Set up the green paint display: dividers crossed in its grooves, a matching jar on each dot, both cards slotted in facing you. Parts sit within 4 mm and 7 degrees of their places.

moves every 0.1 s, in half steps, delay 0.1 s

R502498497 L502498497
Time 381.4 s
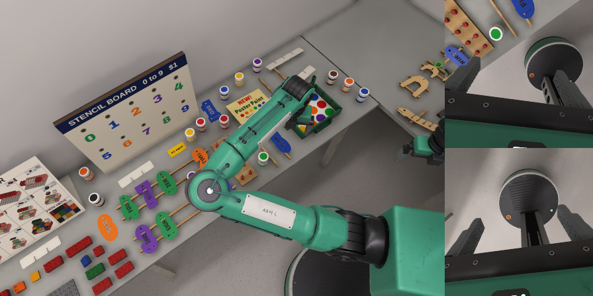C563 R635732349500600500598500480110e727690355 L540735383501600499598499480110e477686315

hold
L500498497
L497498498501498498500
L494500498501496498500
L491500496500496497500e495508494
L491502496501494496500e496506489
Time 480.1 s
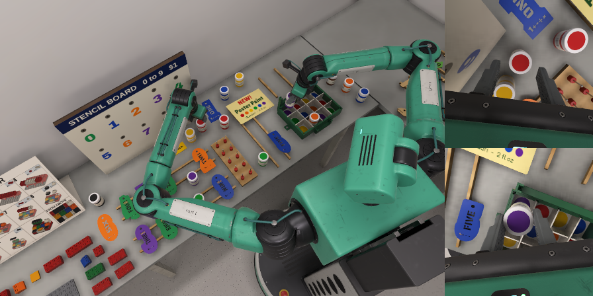C563 R553771443476596512544500590040e659720443 L457780428511597523590500457055e428738325

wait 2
L503498500
R502500501
hold
R501498498
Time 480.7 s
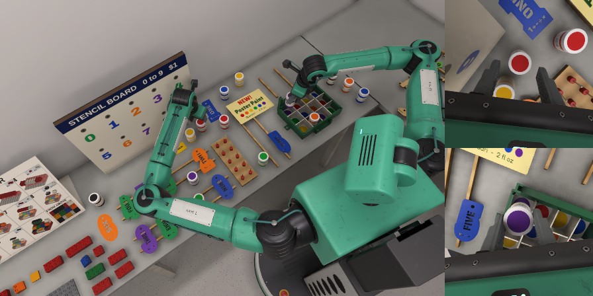C563 R553771443476596512544500590040e659721443 L457780428511597523590500457055e428739325

hold
R501502498 L504502498
R501526498501500498500 L507526500
R502552497 L510550503
R502568497 L508556503
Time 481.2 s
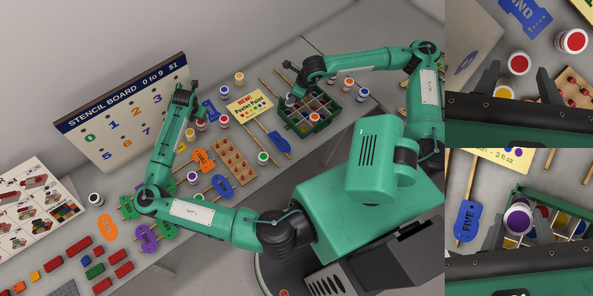C563 R553775443477596512544499590040e659723443 L458784428511597523590500457055e429741326

R503568500 L504544501
R503556500e496524499 L501526498
R502538497e500514500 L501512498500500500480
R502522497
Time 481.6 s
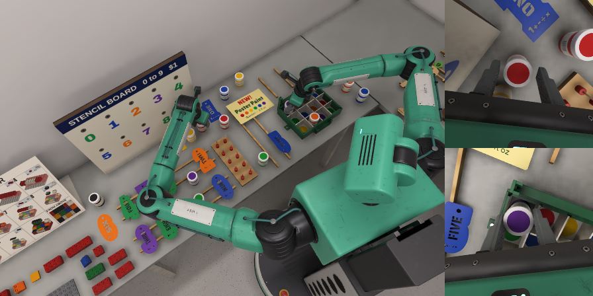C563 R553788443477596512544499590040e659728443 L459792429511597523590500457055e429744326

R501512498500500500510 L502498497
R500502500500502500507 L501494498
R501498498 L501492498
R501496498 L501470498
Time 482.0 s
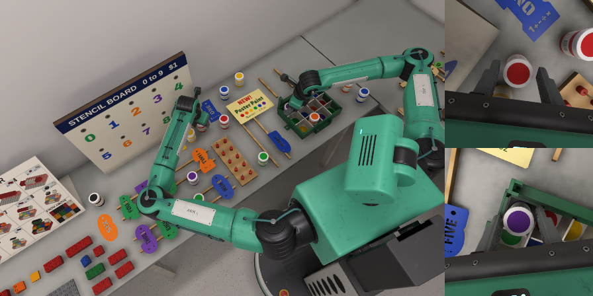C563 R553791443477596512544499590047e658729443 L459792429511597523590500457054e429744326

R503492500 L501444498
R506474499 L503414500
R517454500500502500500 L506396499e498458516
R545446507497508498500 L523392502500498500493e502456524
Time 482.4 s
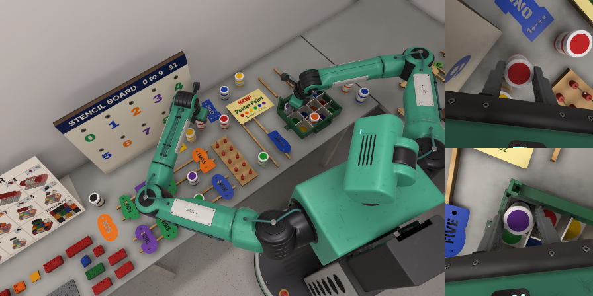C563 R554787443477596512544499590047e660727442 L459779429511597523590500457041e429738327

R578452513495514496500 L545402507500496500504e508458536
R601472519493516492500 L578432513500494500500
R608490519493518492507 L598464519500492500500
R612500522493520492500 L609486522500490500500
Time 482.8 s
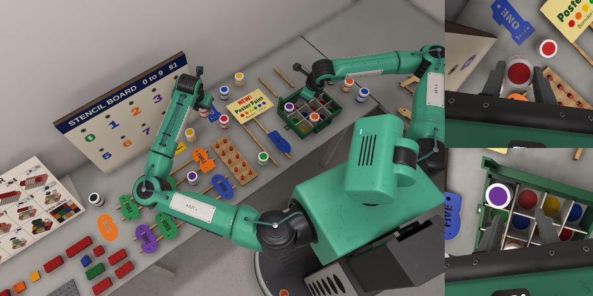C563 R570779446481598511553501585047e676723437 L470763431510597524592500460041e431732336

R610500520493520492500 L610494520500490500500
R611500519492518491500 L613498520500490500500
R608498516492518491500e572492454 L610498520501490498500
R608500519494520491500e565490454 L610500520501490498500
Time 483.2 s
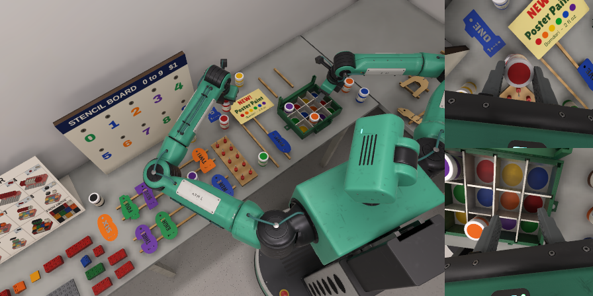C563 R591780451487599508563502578054e689723430 L490761435508597524594500466041e437732346

R606498520494520491500 L608498519501490498500
R607498518493520492500 L608498519500490500500e557494568
R608498519493518492500 L608496519500490500500e564488571
R607498518494518491500 L610498518500490500500
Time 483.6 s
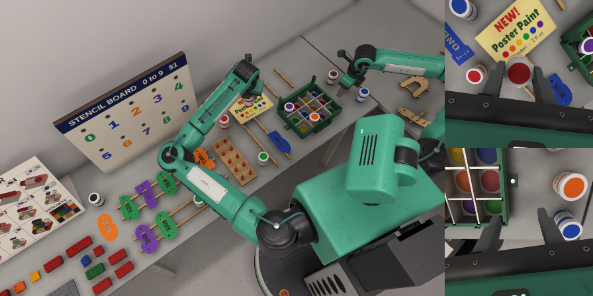C563 R617780455494600504575502566054e707722415 L516762440507597524597500474041e451731364

R598498516494518491500 L608498519501492498500
R572496511495514494500 L607496521501492498500
R546498505496508495500 L608498519501490498500
R522498501500504497500 L607498518500490500500
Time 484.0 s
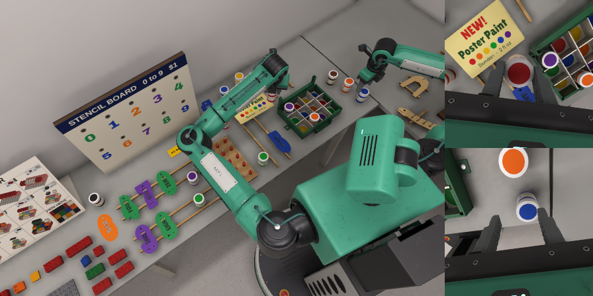C563 R635780459499600500582501557054e714722408 L540762445505597525598500481041e468730378

L605502517500490500500e588490549
L596524515501490498500e583504540
L576546512501492498500e565520527
L544552505e538526513
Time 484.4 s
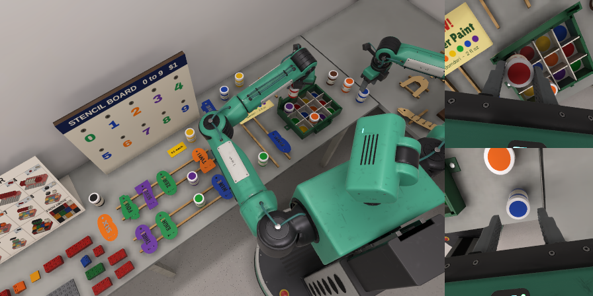C563 R637780459500600500583500556054e714722407 L561765449503597525599500489041e484731386

L514540501
L501522498
hold
hold
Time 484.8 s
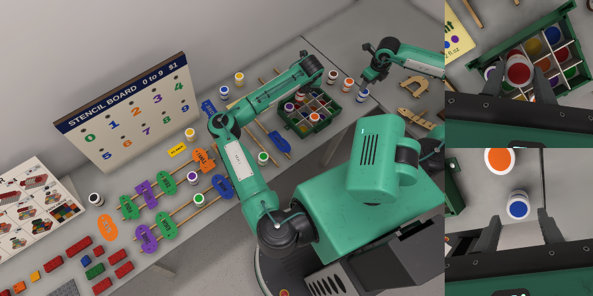C563 R636780459500600500583500556054e714722407 L565773450503597525599499489041e486734386

hold
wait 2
L495496496
R497496498 L494496495
hold
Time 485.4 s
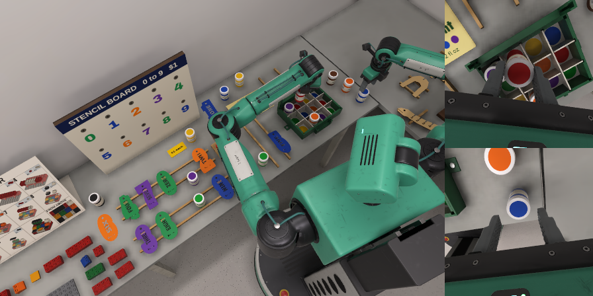C563 R637780459500600500583500556054e714722408 L565773450503597525599499489041e485734386

hold
R500498497
R500500497 L500500497
R501520496 L500520497
R501542496 L500544497
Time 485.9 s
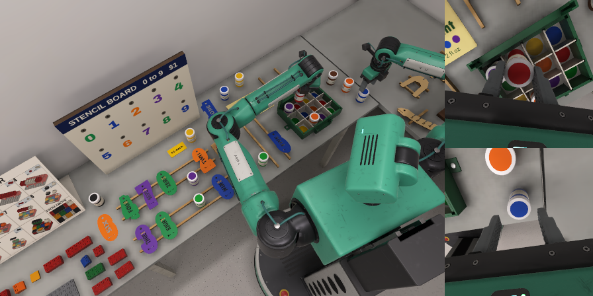C563 R636780459500600500583500556054e714722408 L565773450503597525599499489041e485735386

R501550496 L500562497
R500544497 L500568497
R500530497 L500558497
R500516497500500500480 L500542497
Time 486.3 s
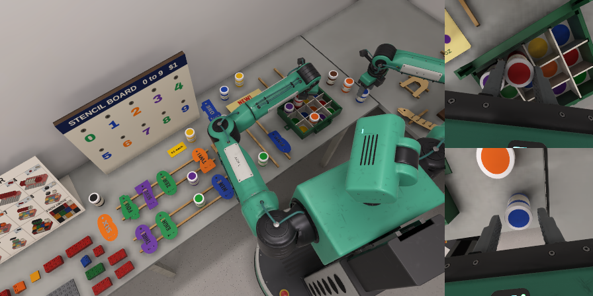C563 R637790459500600500583500556054e714724408 L565787450503597525599499489041e485743385

L500524497
R500496497 L500512497502500501510
L500502497502500501508
R498492499 L500498497
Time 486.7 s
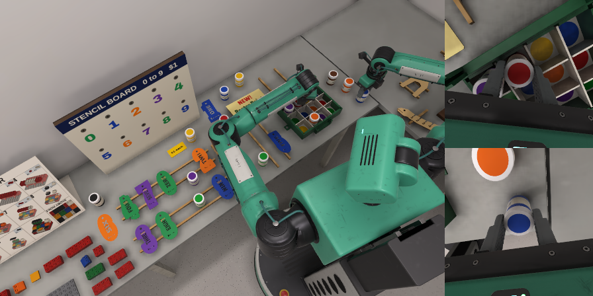C563 R637791459500600500583500556040e714724408 L565791450503597526599500489041e485744384

R498474499500500500493
R498448499500500500504e500486503 L498496496
R494416498e498480503 L495474494498498499500
R486398499 L490448487
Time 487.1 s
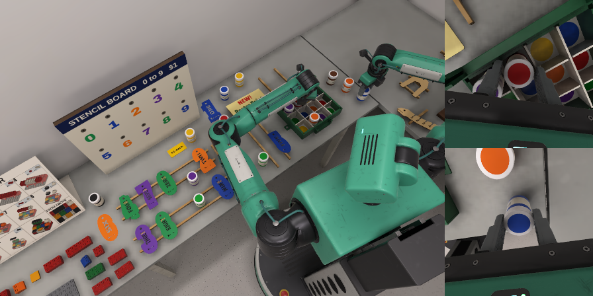C563 R637784459500600500583500556040e714722408 L565791449503597525599500490049e485743384

R454416501 L468442466496494499500
R420446507 L442452441491490498500e441480478
R397476510 L421472425490486497500
R387492510e419490574 L414488418490484497507
